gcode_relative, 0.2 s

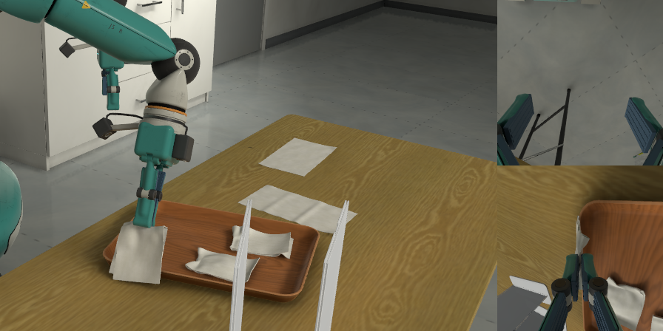R 408 -439 816, -24 -41 -88, 44 76 -47, 3. L 419 150 800, 0 0 -100, 0 100 0, 96. Camera 267 -1329 1280, 29 88 -38, 96 -28 7

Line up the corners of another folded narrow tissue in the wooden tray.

T1 G91 G1 X9.6 Y17.7 Z-13.2 A0.0 B0.0 C0.0 S5.0
